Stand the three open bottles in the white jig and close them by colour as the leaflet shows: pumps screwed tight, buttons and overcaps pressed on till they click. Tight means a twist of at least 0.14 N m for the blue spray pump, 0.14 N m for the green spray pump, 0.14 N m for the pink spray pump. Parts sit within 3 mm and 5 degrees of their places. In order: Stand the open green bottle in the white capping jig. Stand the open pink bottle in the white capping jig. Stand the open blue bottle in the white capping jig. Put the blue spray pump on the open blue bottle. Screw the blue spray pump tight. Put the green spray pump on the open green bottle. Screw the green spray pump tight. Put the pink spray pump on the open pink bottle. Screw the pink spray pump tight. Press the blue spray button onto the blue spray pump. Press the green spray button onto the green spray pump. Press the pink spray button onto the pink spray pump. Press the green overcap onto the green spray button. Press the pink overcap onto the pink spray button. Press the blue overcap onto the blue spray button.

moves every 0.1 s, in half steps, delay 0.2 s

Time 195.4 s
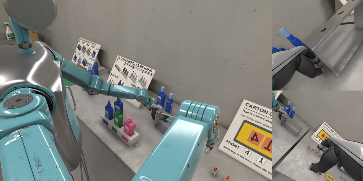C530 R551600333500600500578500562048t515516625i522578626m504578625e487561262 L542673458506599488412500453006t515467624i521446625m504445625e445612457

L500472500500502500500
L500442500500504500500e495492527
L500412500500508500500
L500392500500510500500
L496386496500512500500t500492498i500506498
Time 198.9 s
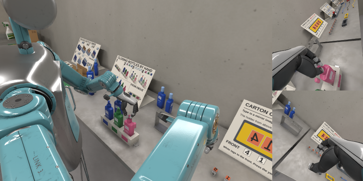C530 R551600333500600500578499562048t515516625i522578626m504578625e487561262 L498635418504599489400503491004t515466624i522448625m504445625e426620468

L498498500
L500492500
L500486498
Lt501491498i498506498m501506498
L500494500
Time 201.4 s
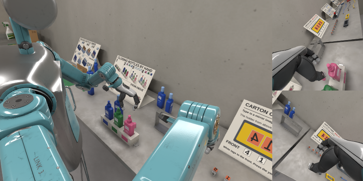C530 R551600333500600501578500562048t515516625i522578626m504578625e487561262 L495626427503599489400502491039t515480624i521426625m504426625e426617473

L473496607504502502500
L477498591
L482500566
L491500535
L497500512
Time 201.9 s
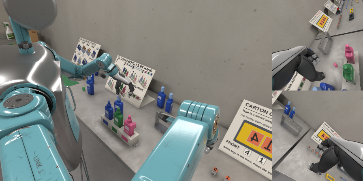C530 R551600334500600501578499562048t515516625i522578626m504578625e487561262 L488624454502600492400501492039t515481624i521426625m504426625e409610490

L500500502
hold
hold
B500501506
B499504519
B498507535
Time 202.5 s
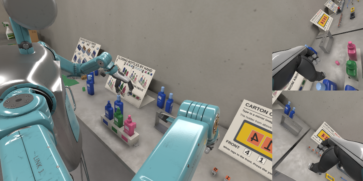C530 R551600333500600500578500562048t515516625i522578626m504578625e487561262 L487624457502600492400501492039t515481624i521426625m504426625e405608492

B497510549
B497512560
B497514565
B497514566
B497512562
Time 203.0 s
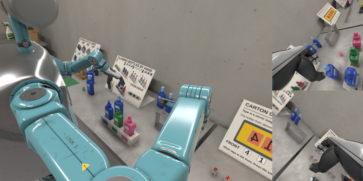C530 R553600358500600501568500573048t515516625i522578626m504578625e500561278 L471624471503600493403501478039t515481624i521426625m504426625e385608493

B497510553
B498508540
B499505525
B499502510
hold
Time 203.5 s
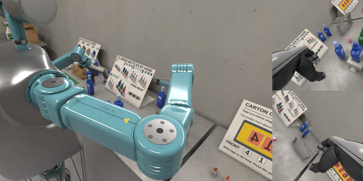C530 R548600395500600500551500586048t515516625i522578626m504578625e514561306 L444624487505600493410501457039t515481624i521426625m504426625e355608491

hold
hold
hold
hold
hold
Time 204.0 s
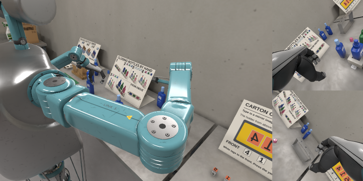C530 R548600397500600501549500587048t515516625i522578626m504578625e515561308 L442624488505600494410501456039t515481624i521426625m504426625e353608490

L498500502
L489500515
L475500535
L456500559502500502500
L440500580
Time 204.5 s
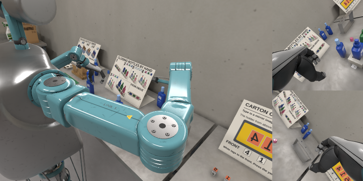C530 R548600398500600501549500587048t515516625i522578626m504578625e515561308 L441624489504600494410501456039t515481624i521426625m504426625e352607490

L433500591502502502500
L431500593504502502500
L431500591
L431500591502500502500
L433500593502500504500
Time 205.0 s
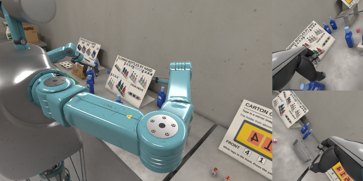C530 R548600398500600501549499587048t515516625i522578626m504578625e515561308 L426624509503600496410501456039t515481624i521426625m504426625e334597491

L433502593504500504500
L433502593504502502500
L433506589
L440530580502500502500
L450560565502500504500
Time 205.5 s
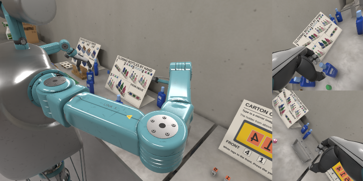C530 R548600398500600501549500587048t515516625i522578626m504578625e515561308 L408624534501600498410500457039t515481624i521426625m504426625e323586490

L472590539
L489606515
L498616500
L500610498
L500586498502500500500
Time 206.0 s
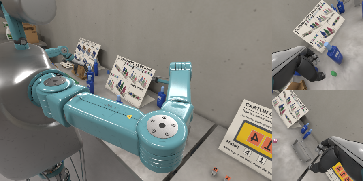C530 R548600398500600501549500587048t515516625i522578626m504578625e515561308 L397642548500600498409499458039t515481624i521426625m504426625e325592488

L500556500
L500530500
hold
hold
hold
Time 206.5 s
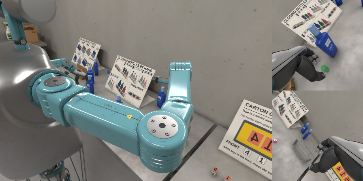C530 R548600398500600501549500587048t515516625i522578626m504578625e515561308 L397661548500600499409500458039t515481624i521426625m504426625e330602485

L504510500t500498500i500501500m500501500
L508522501t501492499i500505499m500502499
L508528501t500497500i500501500m500501500
L504528502t500492499i500505500m500503500
L500528500t499503501i500499501m500500501
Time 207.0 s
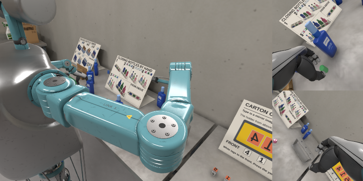C530 R548600398500600501549500587048t515516625i522578626m504578625e515561308 L398664548500600499409500458033t516476624i521429625m504427625e331603485

L500524500
L500514500
Lt500502500
hold
hold
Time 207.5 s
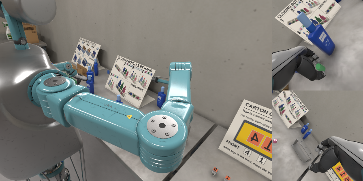C530 R548600398500600501549500587048t515516625i522578626m504578625e515561308 L398670548500600499409500458035t515478625i521428626m504428626e334606485

Lt500494500i500506500m500506500
hold
Lt500494500i500507500m500506500
Lt500495500i500507500m500506500
Lt500495500i500507500m500506500
Lt500498500i500502500m500506500
Lt500497499i500504499m500501499
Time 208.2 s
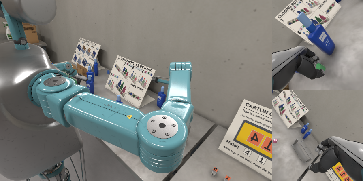C530 R548600398500600501549500587048t515516625i522578626m504578625e515561308 L398670548500600499409500458021t515472625i521436626m504435626e334606485

Lt501493498i499506498m500501499
Lt501488497i499508498m500502498
Lm500503499
L500490500m500504498
L500472500i500508497
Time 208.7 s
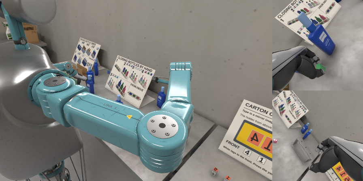C530 R548600398500600501549500587048t515516625i522578626m504578625e515561308 L398670548500600499409500458018t515471625i521439626m504438626e334606485

L500444500t501489497m500504499
L502416500
L502396498t501488497
L504388496
L507390489
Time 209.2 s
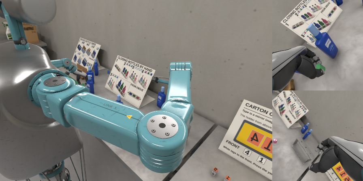C530 R548600398500600501549500587048t515516625i522578626m504578625e515561308 L398659548500600500409500458017t515471625i522439626m504438626e330601486

L514392480
L525398467
L535406452
L544422439
L553438428
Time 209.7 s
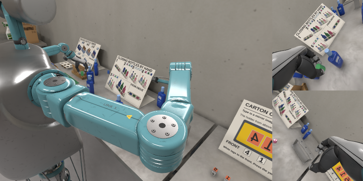C530 R548600398500600500549500587048t515516625i522578626m504578625e515561308 L400633545500600500409500458017t515471625i522439626m504438626e324588490

L560458420
L564474413
L565486409
L565494409
L565498409
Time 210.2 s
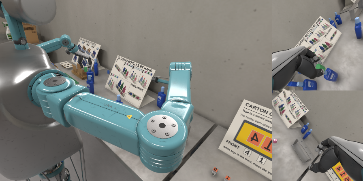C530 R548600398500600500549500587048t515516625i522578626m504578625e515561308 L416615524500600500409500458017t515471625i522439626m504438626e328587493

L565498409
L567500409
L567500409
L567500409
L565500409
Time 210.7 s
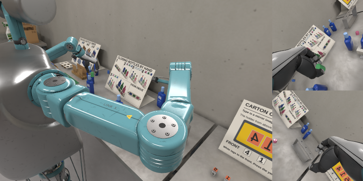C530 R548600398500600500549500587048t515516625i522578626m504578625e515561308 L431614503500600500409500458017t515471625i522439626m504438626e346597495

L565500409
L565500407
L565500407
L567498409e604500474
L565500409e598486474
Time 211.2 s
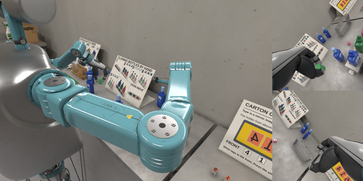C530 R548600398500600500549500587048t515516625i522578626m504578625e515561308 L451614476500600500409500458017t515471625i522439626m504438626e373605493

L565502409e592476475
L565504409e590470471
L565508409e585460469
L563518411e578452472
L560530416e567454471
